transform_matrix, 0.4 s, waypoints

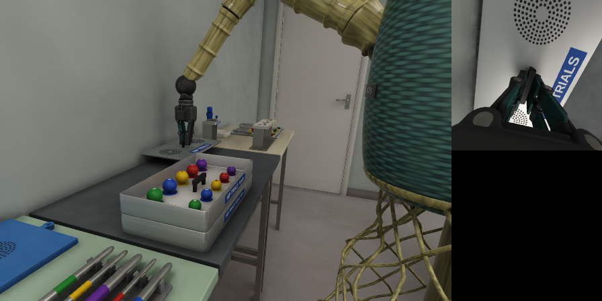R 767 -447 73, 0 1 -100, -99 16 1, 12. Base. Camera 403 613 320, 17 -95 -25, -98 -18 4
matrix: -0.164 -0.987 -0.004 0.767 -0.986 0.164 0.007 -0.447 -0.007 0.006 -1.000 0.073; gripper: 0.012
base: 0.000 0.000 0.000

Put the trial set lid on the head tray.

matrix: -0.163 -0.987 -0.005 0.746 -0.987 0.163 0.006 -0.410 -0.005 0.005 -1.000 0.146; gripper: 0.000
